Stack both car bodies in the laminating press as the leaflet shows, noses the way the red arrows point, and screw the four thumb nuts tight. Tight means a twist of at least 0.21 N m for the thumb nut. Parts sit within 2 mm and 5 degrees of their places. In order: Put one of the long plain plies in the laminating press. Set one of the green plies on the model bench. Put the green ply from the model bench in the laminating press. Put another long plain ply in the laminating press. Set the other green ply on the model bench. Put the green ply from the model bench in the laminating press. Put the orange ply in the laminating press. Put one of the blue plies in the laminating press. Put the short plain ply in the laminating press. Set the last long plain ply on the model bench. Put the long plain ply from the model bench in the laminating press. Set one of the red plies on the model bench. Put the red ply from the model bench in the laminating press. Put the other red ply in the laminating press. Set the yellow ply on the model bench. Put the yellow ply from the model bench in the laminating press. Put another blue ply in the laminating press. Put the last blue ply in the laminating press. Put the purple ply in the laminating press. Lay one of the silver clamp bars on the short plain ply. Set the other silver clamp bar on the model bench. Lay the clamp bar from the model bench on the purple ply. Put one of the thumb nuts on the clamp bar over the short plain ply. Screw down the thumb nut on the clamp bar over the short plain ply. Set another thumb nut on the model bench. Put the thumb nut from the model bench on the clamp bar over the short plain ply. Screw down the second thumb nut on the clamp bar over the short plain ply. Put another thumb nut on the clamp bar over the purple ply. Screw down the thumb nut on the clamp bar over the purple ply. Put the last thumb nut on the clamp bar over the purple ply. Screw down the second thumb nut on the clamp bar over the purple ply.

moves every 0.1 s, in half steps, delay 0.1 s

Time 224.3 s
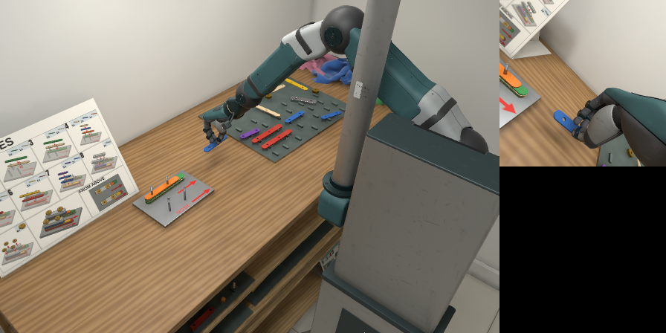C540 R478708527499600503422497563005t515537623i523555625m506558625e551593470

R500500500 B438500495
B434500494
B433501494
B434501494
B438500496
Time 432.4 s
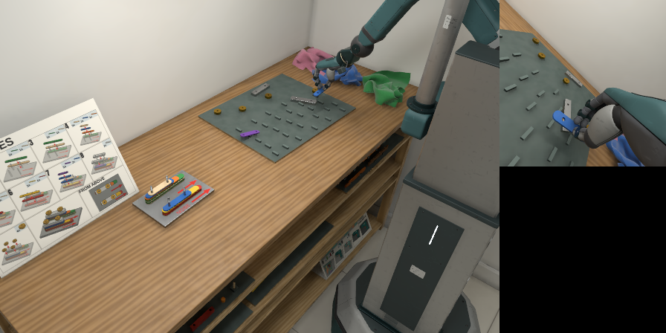C540 R574707614499600506428495570005t515538623i523556624m507560624e633583556

B481500500
B475500499
B469500499
B463500499
B457500499
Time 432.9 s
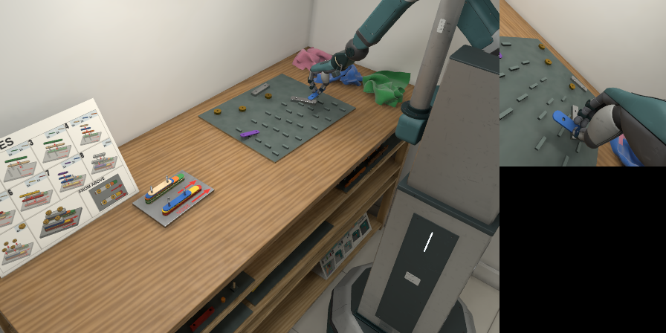C540 R566707605499600506429495570005t515538623i523556624m507560624e623583546

B452500499
B447500499
B442500499
B438500499
B435500499
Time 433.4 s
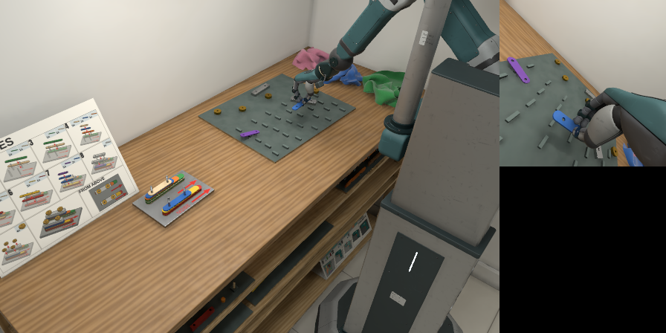C540 R551707587499600506429495570005t515538623i523556624m507560624e609583529

B432500499
B429500499
B427500498
B425500498
B424500498
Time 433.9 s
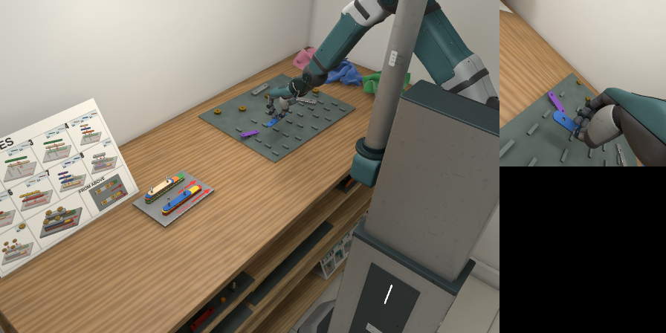C540 R525707558499600506429495570005t515538623i523556624m507560624e580583496

B424500499
B424500499
B425500499
B426500498
B428500498
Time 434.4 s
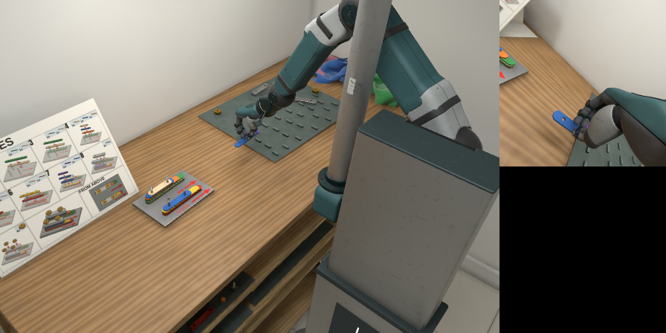C540 R501707531499600506429495571005t515538623i523556624m507560624e559583473

B430500498
B433500499
B437500499
B441500499
B445500499
